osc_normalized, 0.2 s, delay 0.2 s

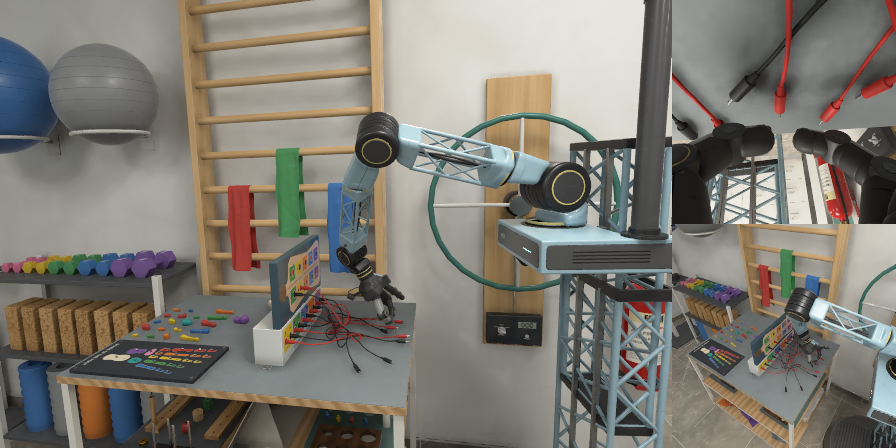R 500 -218 841, -49 -2 -87, -15 -98 11, 15, tips 0 -21 158, 30 125 157, 0 18 160, -30 125 157. Camera 542 1211 1394, 10 -98 -15, -99 -10 -4

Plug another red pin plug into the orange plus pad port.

[0.025, 0.000, -0.066, -0.005, -0.004, 0.007, 0.80, 0.000, 0.000, 0.000, 0.000, 0.000, 0.000, 0.000, 0.000, 0.000, 0.000, 0.000, 0.000]
